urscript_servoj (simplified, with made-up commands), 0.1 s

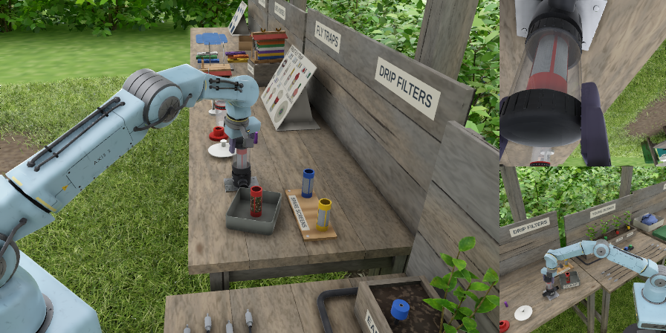R joints 8 61 16 50 -25 78 -94, 761 15 140, 7 19 -98, -95 30 0, 56. Torso joints 576. Camera -60 -641 669, 71 51 -49, 59 -81 1
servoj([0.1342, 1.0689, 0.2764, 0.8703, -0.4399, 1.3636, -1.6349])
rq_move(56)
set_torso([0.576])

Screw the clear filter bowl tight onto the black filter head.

servoj([0.0530, 1.0351, 0.1140, 0.9194, -0.2813, 1.2441, -1.2525])
rq_move(90)
